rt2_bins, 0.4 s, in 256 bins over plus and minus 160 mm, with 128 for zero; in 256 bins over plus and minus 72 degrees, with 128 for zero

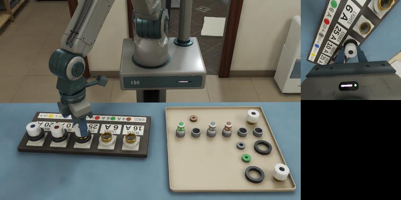R 512 -218 81, 1 -1 -100, 82 58 0, 36. Base. Camera 1145 -11 710, -77 0 -64, 1 100 -1

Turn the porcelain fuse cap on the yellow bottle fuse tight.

0 128 128 128 128 127 46 255 128 128 128
